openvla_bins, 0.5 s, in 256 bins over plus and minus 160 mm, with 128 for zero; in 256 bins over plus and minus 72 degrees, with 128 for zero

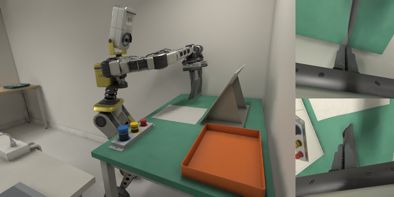R 308 -120 1135, 14 97 22, -84 -1 54, 3. L 416 -175 1317, 14 96 22, -84 0 55, 2. Base. Camera 366, -7 -96 -25

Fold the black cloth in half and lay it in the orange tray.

160 126 49 115 118 101 14 133 124 61 115 118 102 6 128 128 128
